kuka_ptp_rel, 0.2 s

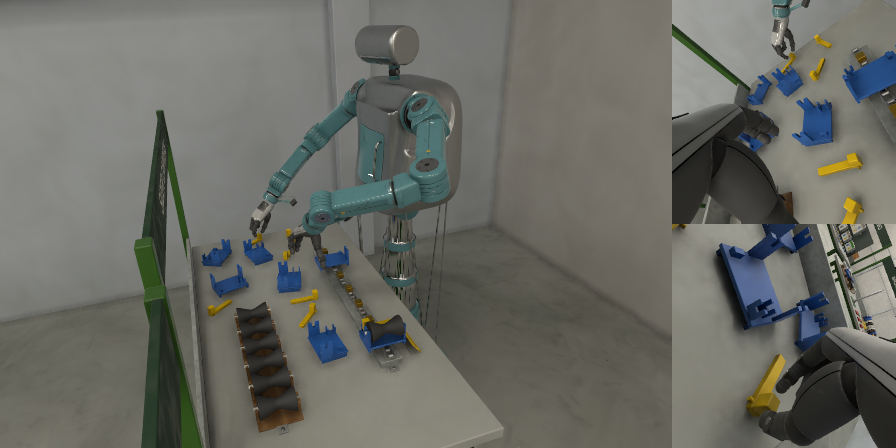R joints 37 44 -69 81 22 -33 20, 496 -277 38, 17 -26 -95, 83 55 0, 13, tips 15 28 124, 15 67 125, 6 44 74. L joints 54 62 -68 90 104 -54 -57, 442 296 192, 0 0 -100, -34 94 0, 96, tips 15 22 118, 21 -115 119, 5 -115 120. Torso joints 494. Base. Camera 740 1469 849, -29 -86 -42, -94 34 -5

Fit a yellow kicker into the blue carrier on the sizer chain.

R: PTP_REL {A1 -0.43, A2 -0.97, A3 -0.01, A4 -1.96, A5 -0.49, A6 1.23, A7 -0.10}
R: GRIP(8.4)
R: SET_thumb({thumb_x 0.1, thumb_y 1.4, thumb_z 0.0})
R: SET_index({index_x 0.2, index_y -3.0, index_z 0.1})
L: PTP_REL {A1 0.01, A2 -0.04, A3 0.00, A4 -0.06, A5 0.00, A6 -0.02, A7 -0.01}
